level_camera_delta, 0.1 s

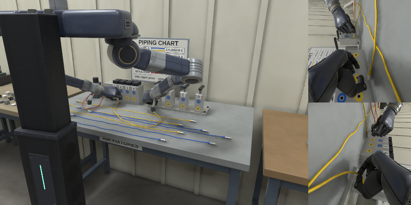R -11 481 1344, 30 65 70, -92 -1 40, 0, tips 18 38 105, 20 50 106, 7 45 63, -10 43 56, -22 42 51. L -240 483 1442, 43 63 65, -89 20 40, 9, tips 17 -30 107, 18 -65 108, 6 -43 74, -10 -40 66, -22 -39 59. Base. Camera 1366, 0 33 94, 100 0 0

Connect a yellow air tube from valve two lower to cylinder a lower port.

R508499507500501499501t503520488i504483488m500500500r500500500l501500500 L501501500500500500501t500501500i500499500m500500500r500499499l500500500
